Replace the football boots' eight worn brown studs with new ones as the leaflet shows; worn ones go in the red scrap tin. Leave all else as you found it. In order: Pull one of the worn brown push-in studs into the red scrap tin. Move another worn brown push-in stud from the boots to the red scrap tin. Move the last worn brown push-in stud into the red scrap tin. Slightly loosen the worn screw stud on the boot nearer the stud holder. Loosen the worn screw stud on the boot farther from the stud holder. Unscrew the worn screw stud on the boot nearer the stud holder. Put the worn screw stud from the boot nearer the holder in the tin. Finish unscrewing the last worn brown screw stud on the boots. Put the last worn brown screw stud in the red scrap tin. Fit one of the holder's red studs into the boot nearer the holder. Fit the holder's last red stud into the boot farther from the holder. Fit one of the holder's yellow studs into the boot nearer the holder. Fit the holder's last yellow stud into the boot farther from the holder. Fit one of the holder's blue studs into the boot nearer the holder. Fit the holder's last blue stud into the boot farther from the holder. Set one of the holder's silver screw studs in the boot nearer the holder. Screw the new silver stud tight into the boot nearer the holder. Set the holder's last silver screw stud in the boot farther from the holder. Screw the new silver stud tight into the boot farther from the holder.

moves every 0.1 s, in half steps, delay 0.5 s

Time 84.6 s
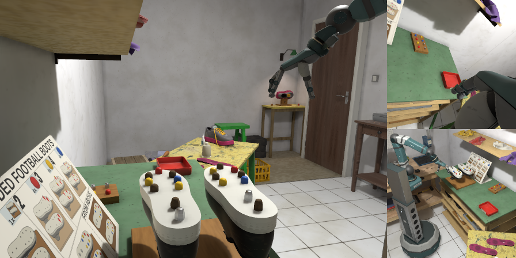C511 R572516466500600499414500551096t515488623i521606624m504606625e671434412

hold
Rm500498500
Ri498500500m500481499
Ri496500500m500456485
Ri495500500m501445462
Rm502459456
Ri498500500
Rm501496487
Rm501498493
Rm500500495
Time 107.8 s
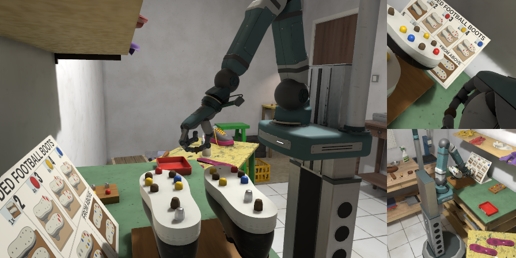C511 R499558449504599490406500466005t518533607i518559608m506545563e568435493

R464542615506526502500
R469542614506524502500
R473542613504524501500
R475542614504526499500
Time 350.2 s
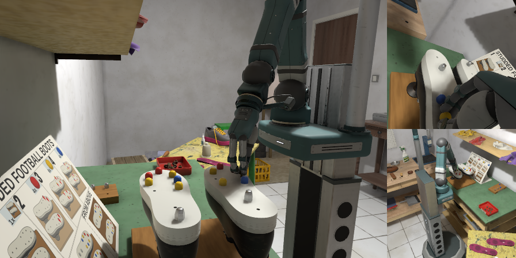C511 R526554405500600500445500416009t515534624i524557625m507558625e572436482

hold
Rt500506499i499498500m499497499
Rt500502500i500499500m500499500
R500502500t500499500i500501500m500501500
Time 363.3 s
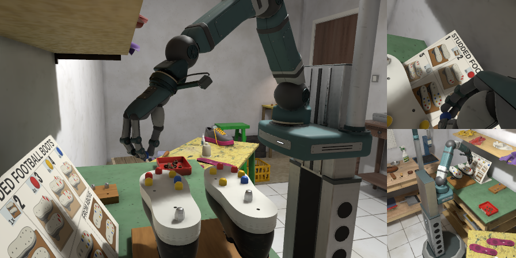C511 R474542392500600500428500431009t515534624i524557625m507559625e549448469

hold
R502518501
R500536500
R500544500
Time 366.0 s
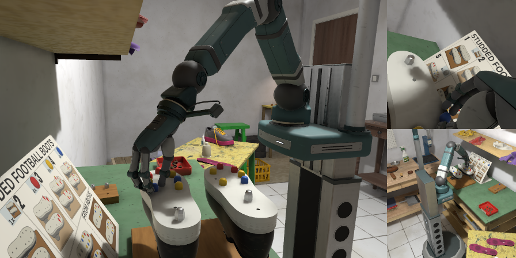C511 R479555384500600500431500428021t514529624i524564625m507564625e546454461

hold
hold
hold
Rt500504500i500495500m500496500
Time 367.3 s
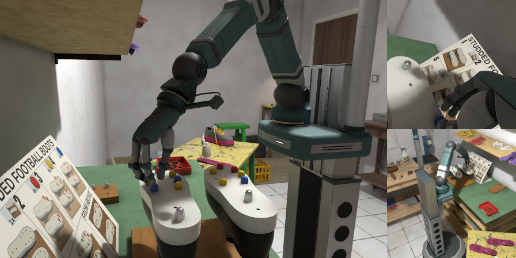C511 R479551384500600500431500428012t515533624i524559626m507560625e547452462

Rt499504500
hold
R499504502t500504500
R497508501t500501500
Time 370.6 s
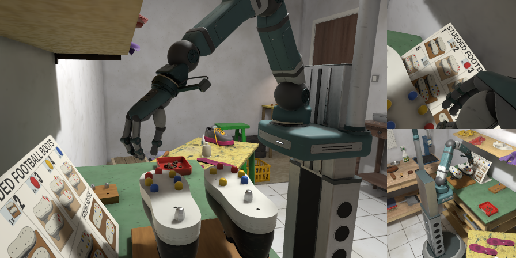C511 R471543402500600499423499437022t515529624i524565626m506565625e549446472

R415542565500516500500
R413544565500516500500
R413546563499514502500
R414548561499514502500
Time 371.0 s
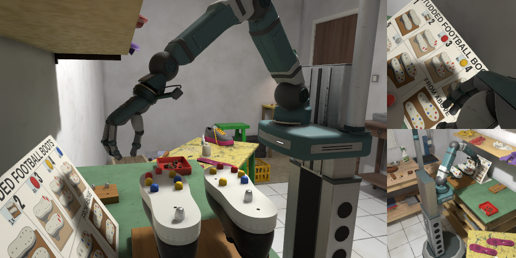C511 R454550418500600500414500449023t515528624i524566626m506566626e541450475

R414548559499514502500
R415550557499514502500
R414552555499512502500
R412554552500510500500
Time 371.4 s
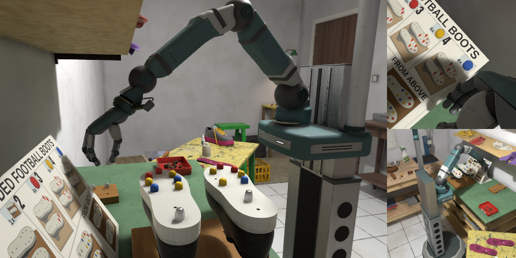C511 R437558431501600500409501460023t515528624i524566626m506566626e529458477

R419552546500510500500
R429546539499508502500
R443536528499506502500
R456526520499504502500
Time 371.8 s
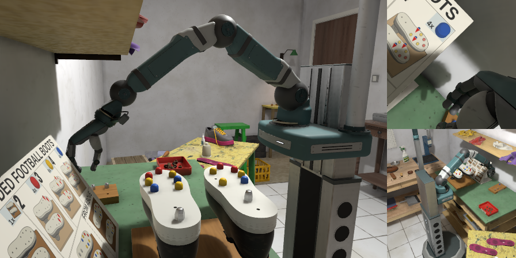C511 R420568443500600500405500469023t515528624i524566626m506566626e518470480

R471516512
hold
hold
R500500500
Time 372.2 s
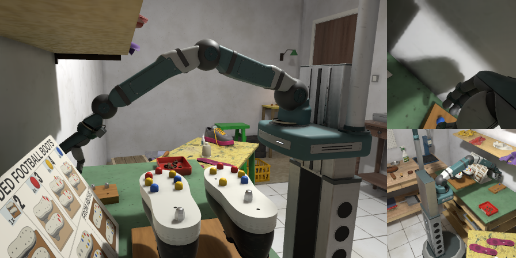C511 R405578452501600500403501476023t515528624i524566626m506566626e507488483

hold
R500500500500500500500
R500508500
R500526500
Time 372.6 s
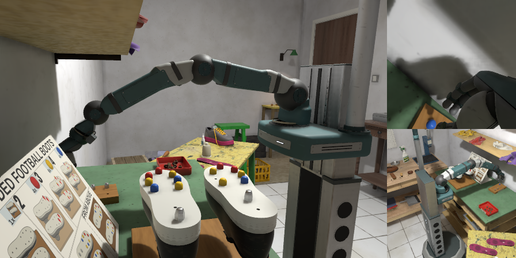C511 R397583456500600500402500478023t515528624i524566626m506566626e504497484

R500542500
R500546500
R500540500
R500532500
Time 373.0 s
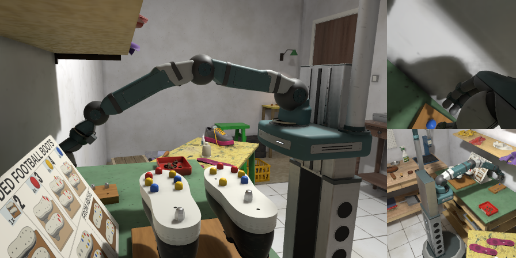C511 R397583456500600500402500478023t515528624i524566626m506566626e504497484

R499522502
hold
R500502500
hold
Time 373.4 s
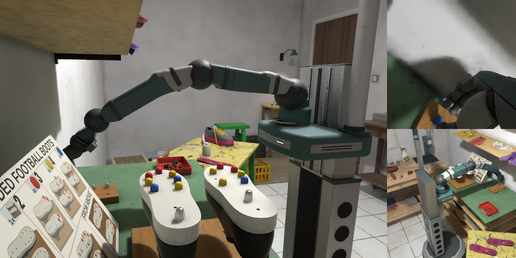C511 R397589456500600500402500478023t515528624i524566626m506566626e503502483

hold
Rt500505500i500495500m500495500
hold
Ri500494500m500494500
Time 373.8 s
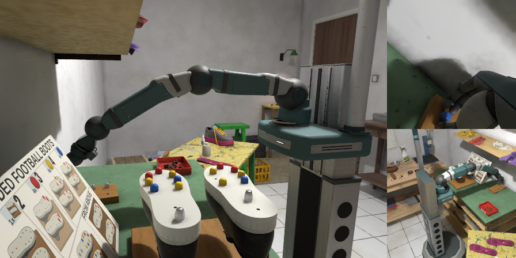C511 R397595456500600500402500478023t515528624i524566625m506566625e502506483

Rt500504500i500494500m500494500
Ri500494500m500494500
Rt500499500i500493499m500500499
Rt500502499i499498499m500498499
Rt501507498i499498499m500497498
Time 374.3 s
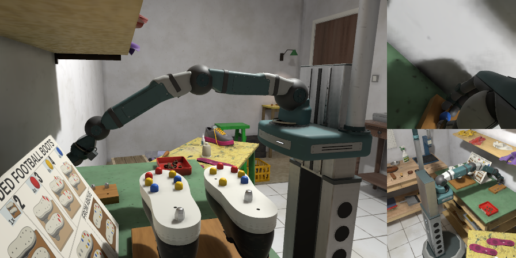C511 R397595456500600500402500478016t515531624i524562626m506562626e502506483

Rt501512497i499498499m500495498
Rt501509498m500496499
R500498500
R500492500m499496498
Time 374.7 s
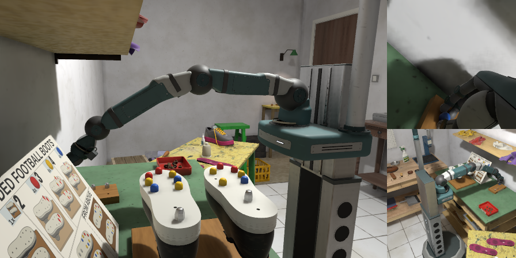C511 R397595456500600500402500478011t515531625i525556626m506559626e502506483

R500482500
R500470500
R514464496
R538460487500496500500i499496499
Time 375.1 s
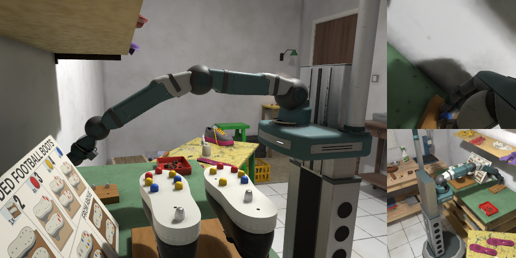C511 R397595456500600500402500478010t515533624i524557626m507558626e502506483

R565454479500494500500
R583446469500492500500m500495498
R592442466500490500500t501509497i499496498
R595444463501490498500t501510497i499495498
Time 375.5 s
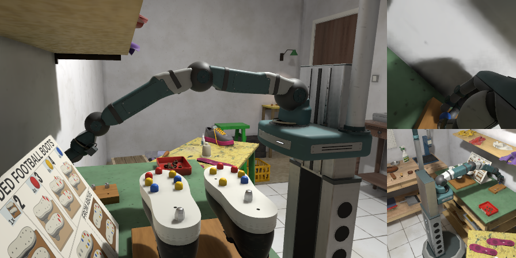C511 R397591456500600500402500478009t515533624i524557626m506558625e503503483

R596444461501490498500
R595446458501488498500
R597446459501488498500m500494498
R597448459501488498500
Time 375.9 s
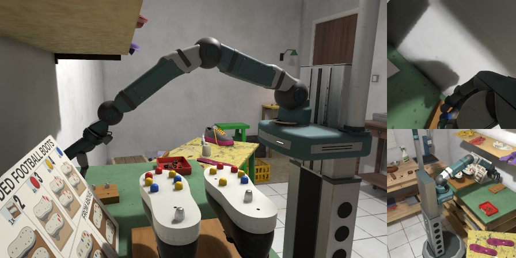C511 R410581451499600500403499474009t515533624i524557626m506558625e509485482

R597450459501488498500
R597450457501486498500
R599450458501486498500
R601452458501484498500
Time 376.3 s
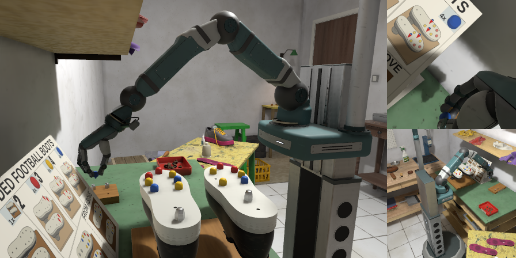C511 R430569443499600500406499466009t515534624i524557625m506558625e521466480

R601454458501484498500
R603454459501484498500
R603456459501482498500
R603460459501482498500
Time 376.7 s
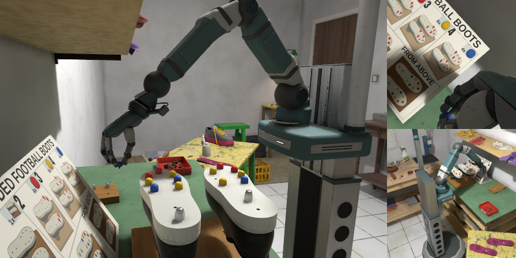C511 R450559435499600500409499458009t515534624i524557625m506558626e535452480

R605462458501480498500
R606466456501478498500
R605472451501476498500
R605480445501476498500
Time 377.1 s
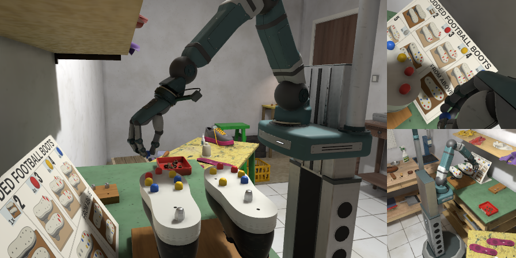C511 R470549427499600500415499447009t515534624i524557625m506558626e550443481

R592494439499476497500
R575508433498478499500
R551516438501484498500
R531520449501488498500
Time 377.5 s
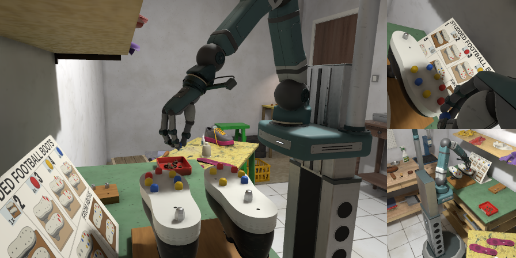C511 R491542419499600500424500435009t515534624i524557625m506558626e564437485

R517516466
hold
hold
R503500499
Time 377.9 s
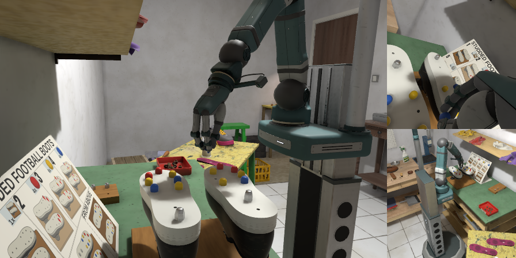C511 R508542408499600500435499424009t515534624i524557625m506558626e570436486

hold
R501500498
R500502500
R500518500
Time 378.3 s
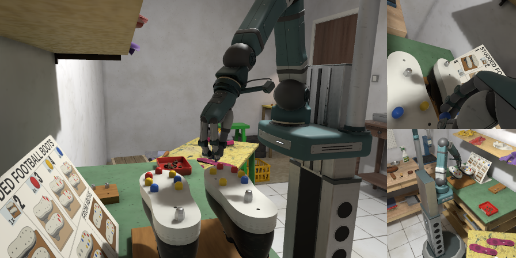C511 R511544402500600500438500422009t515534624i524557625m506558626e569437481

R499536497
R499542497
R498538499
R499526502
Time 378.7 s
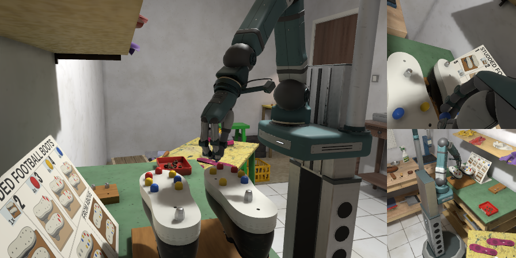C511 R511544402500600500438500422009t515534624i524557625m506558626e569437481

R500518500
R500512500
R500512500
hold
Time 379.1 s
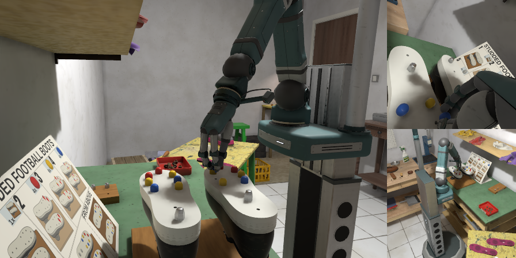C511 R511551402500600500438500422009t515534624i524557625m506558626e566438478

hold
Rt499510497i499497499m500494497
hold
Rt500508498m500495498
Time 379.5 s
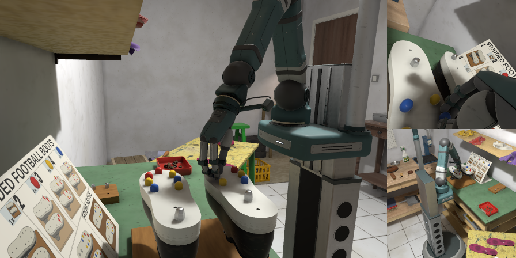C511 R511555402500600500438500422009t515534624i524557625m506558626e564440476

R500500500t500503499i500499499m500498499
Rt500499500i500501500m500501500
Rt500497500i500503500m500503500
Rt501495500i500505500m500505500
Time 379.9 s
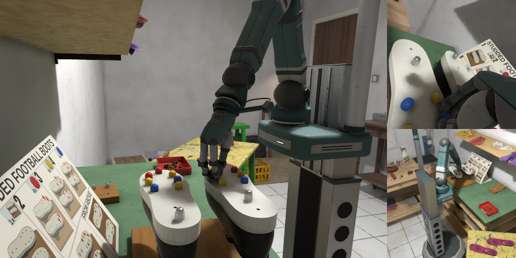C511 R511555402500600500438500422009t515533624i524557625m506557625e564440475

Rt500494500i500509500m499508500
Rt500497500i500507500m500506500
Rt499500500i500504500m500503500
Rt500501500
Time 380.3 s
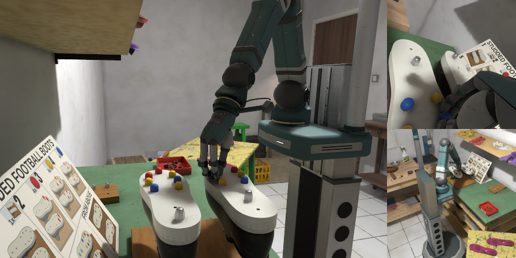C511 R511555402500600500438500422012t515532624i524558625m507559626e564440475

R500492500
R500484500
R502478501
R500480500
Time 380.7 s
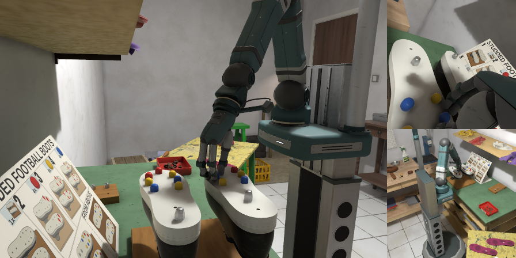C511 R511555402500600500438500422025t515527624i524566625m507566626e564440475

R500488500
R500496500500500500500
hold
hold
Rt500505500i500496500m500494500
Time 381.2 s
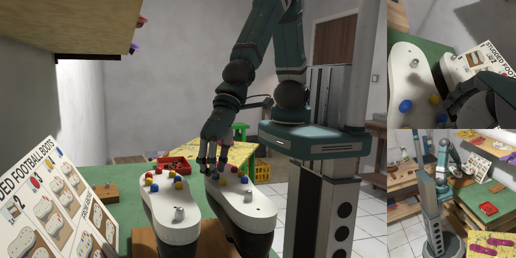C511 R511553402500600500438500422024t515528624i524566625m507566626e565439477

hold
Rt500505500i500495500m500494500
Rt500504500i500495500m500494500
Rt500504500i500495500m500494500
Rt500504500i500495500m500494500
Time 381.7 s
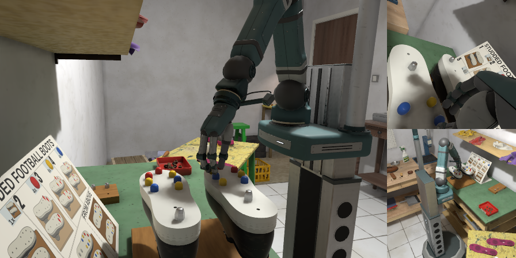C511 R511551402500600500438500422024t515528624i524566625m507566626e566439477

Rt500504500i499495500m500494500
Rt500505500i499495500
Rt500505500i500495500
R500504500t500505500i500496500
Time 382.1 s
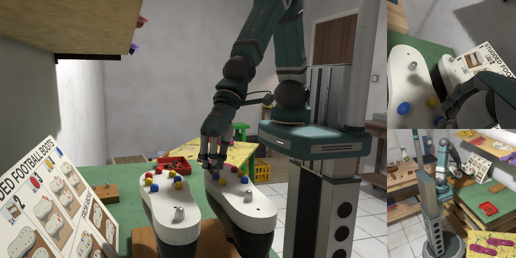C511 R511551402500600500438500422010t515534624i524560625m507558626e566439477

R498510499t500503499i500498499m500498499
R498518499t500507498i499496499m499496498
R500522500t501511496i498494498m499494497
R501526503t501509497i499496499m499495499
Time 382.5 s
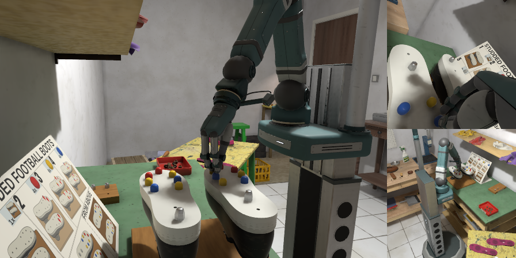C511 R511551402500600500438500422000t515539625i524554626m507551626e566439477

R501532503t500506498i499498499
R499534502
R501532503
R501518503
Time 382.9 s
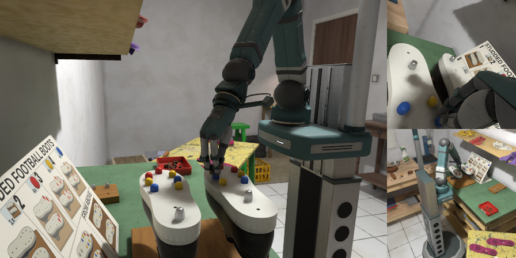C511 R510553401500600500438500422000t515541624i524551625m506549624e565439476

R501500504
R501480503
R501460503t501507498i500498499m500499499
R503454503t501508497i500497499
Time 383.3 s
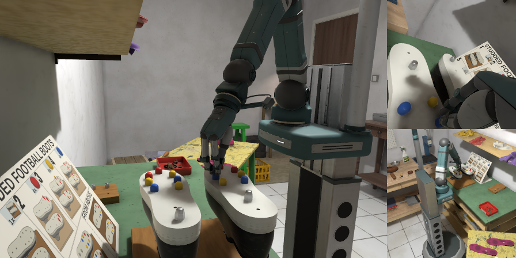C511 R510553401499600499438499422000t515540625i523550625m506548624e564439476

R503462503t501509497m500498498
R502480501t501510497i499496499m500497498
Rt501510496i498495498m500496497
Rt501511496
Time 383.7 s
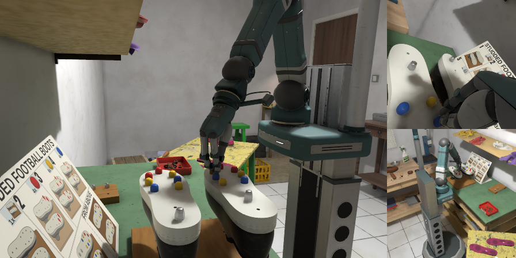C511 R510550401500600500438500422000t515541624i523550625m506548625e565439477

Rt501511495m500495497
R497500503t501511496
R484496516500504500500t501505498i500499499m500500499
R469492532500510500500t500493500i501511501m499510501
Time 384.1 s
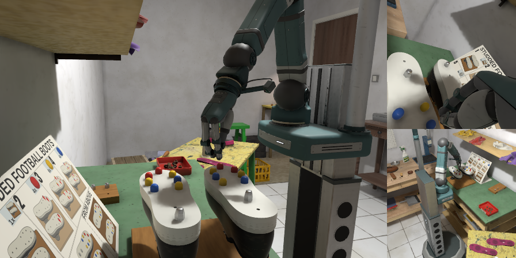C511 R511544402500600500438500422000t515543624i524550625m506549625e569437481

R450492547500516500500t500485500i502512500m500516501
R434496557500520500500t499485501i502513500m500515501
R418506562500522500500i500508500
R408514568500524500500i499504500m500503500
R403522570500526500500
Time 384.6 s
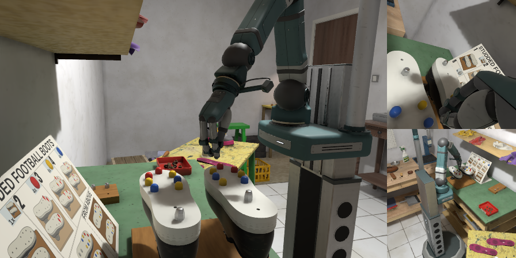C511 R509544404500600500436500423000t516543624i524551625m507550624e569437482

R402528572500526500500
R404530573499524502500
R405534575501522503500
R407536576502522501500
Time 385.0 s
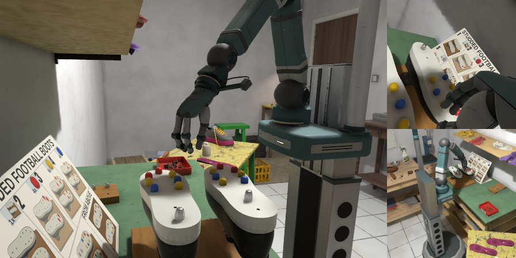C511 R495544415500600500426500433023t515528624i525565625m507566625e566437484

R409540576500522500500
R413542578499522502500
R414544580499522502500
R416544581499520502500
